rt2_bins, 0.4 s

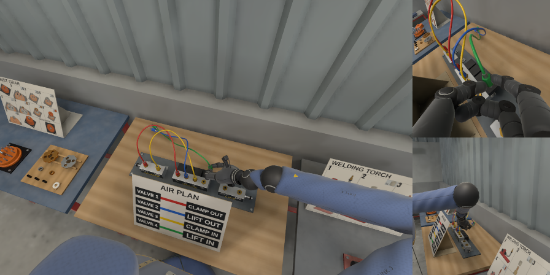R 583 -8 154, 23 68 -70, 74 -59 -32, 0, tips 0 0 169, 15 28 178, -15 -24 120. Base. Camera 195 -134 1063, 52 19 -84, 33 -94 -1

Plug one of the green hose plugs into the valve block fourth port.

0 98 140 109 157 127 124 254 128 128 128 128 128 128 128 128 128 128 128 128
